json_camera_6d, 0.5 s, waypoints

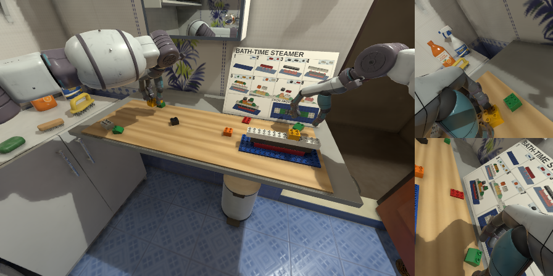R 383 -80 631, 6 77 64, -53 -51 67, 58, tips 21 19 153, 34 97 154, 9 97 154. L -241 -174 732, -5 77 64, 85 37 -38, 25, tips 21 -32 153, 34 -77 155, 9 -78 154. Base. Head 11 38. Camera 391, 0 -79 -61
{"right": {"position": [0.383, -0.080, 0.631], "rotation": [-0.844, 0.382, -0.377, -0.533, -0.514, 0.672], "gripper": 0.058, "thumb": [0.021, 0.019, 0.153], "index": [0.034, 0.097, 0.154], "middle": [0.009, 0.097, 0.154]}, "left": {"position": [-0.241, -0.174, 0.732], "rotation": [0.527, -0.527, 0.666, 0.848, 0.369, -0.380], "gripper": 0.025, "thumb": [0.021, -0.032, 0.153], "index": [0.034, -0.077, 0.155], "middle": [0.009, -0.078, 0.154]}, "base": [0.000, 0.000, 0.000], "head": [0.198, 0.660]}

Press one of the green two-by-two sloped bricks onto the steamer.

{"right": {"position": [0.383, -0.080, 0.631], "rotation": [-0.844, 0.382, -0.376, -0.533, -0.514, 0.673], "gripper": 0.058, "thumb": [0.021, 0.019, 0.153], "index": [0.034, 0.097, 0.154], "middle": [0.009, 0.097, 0.154]}, "left": {"position": [-0.068, -0.133, 0.644], "rotation": [0.867, -0.309, 0.391, 0.498, 0.571, -0.653], "gripper": 0.010, "thumb": [0.025, -0.068, 0.141], "index": [0.031, -0.059, 0.149], "middle": [0.008, -0.062, 0.147]}, "base": [0.000, 0.000, 0.000], "head": [0.198, 0.660]}
